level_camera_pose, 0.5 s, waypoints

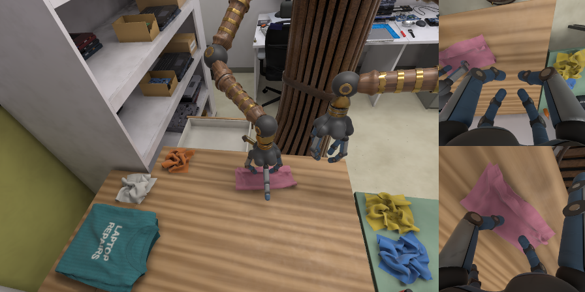R 106 853 590, 0 100 0, 100 0 -2, 52, tips 0 -36 179, 143 0 160, 0 35 179, -146 0 157. L 334 712 554, -6 98 -19, 89 14 44, 44, tips 0 32 179, 32 0 179, 0 -32 179, -32 0 179. Base. Camera 1699, -8 74 66, 99 11 0
R526713398500600500600500498052t500500500i500500500m500500500r500500500 L584678389494598481589514544044t500500500i500500500m500500500r500500500 B500500500

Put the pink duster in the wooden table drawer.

R527725397500600500600500499052t500499500i504500496 L584678388494598481589514544045t500501500m501501501
